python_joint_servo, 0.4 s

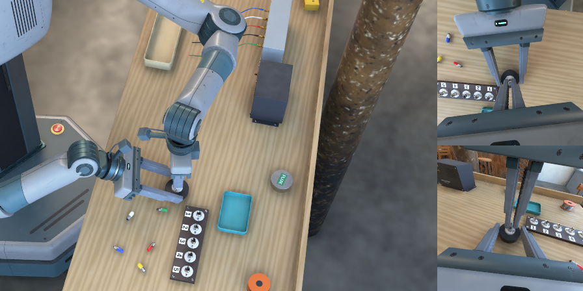R joints 30 15 -49 113 -158 60 15, 620 100 21, 59 63 -50, 73 -68 0, 58. L joints 74 26 -74 96 -104 100 116, 621 102 53, 0 0 -100, -76 65 0, 8. Torso joints 702. Camera 1249 -571 1632, -33 44 -84, 71 70 8
right.servo_j([0.530, 0.261, -0.863, 1.978, -2.762, 1.049, 0.269])
right.gripper.move(0.058)
left.servo_j([1.290, 0.445, -1.295, 1.671, -1.816, 1.741, 2.030])
left.gripper.move(0.008)
torso.move(0.702)

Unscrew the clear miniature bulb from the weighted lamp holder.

right.servo_j([0.530, 0.260, -0.862, 1.977, -2.763, 1.048, 0.269])
right.gripper.move(0.048)
left.servo_j([1.240, 0.430, -1.216, 1.670, -1.860, 1.801, 2.896])
left.gripper.move(0.000)
